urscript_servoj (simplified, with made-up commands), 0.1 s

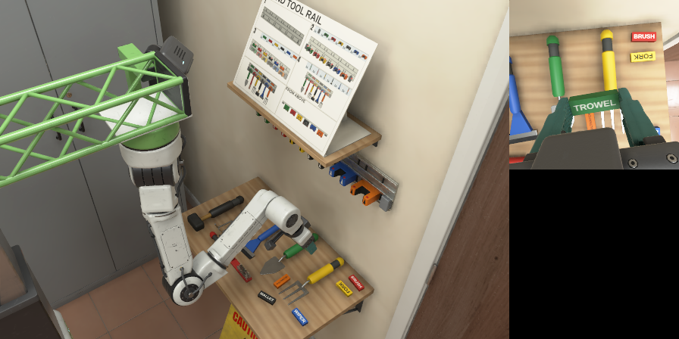R joints -61 -19 64 129 17 -93 0, 716 -142 187, 43 2 -90, 11 -99 3, 59. Torso joints 595. Base. Camera 55 -841 1375, 41 61 -68, 83 -56 0
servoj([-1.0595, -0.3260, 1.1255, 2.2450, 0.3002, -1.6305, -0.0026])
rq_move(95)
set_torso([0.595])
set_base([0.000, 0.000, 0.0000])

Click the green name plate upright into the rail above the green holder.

servoj([-0.9542, -0.3422, 0.9021, 2.3677, 0.2064, -1.5418, 0.1096])
rq_move(121)
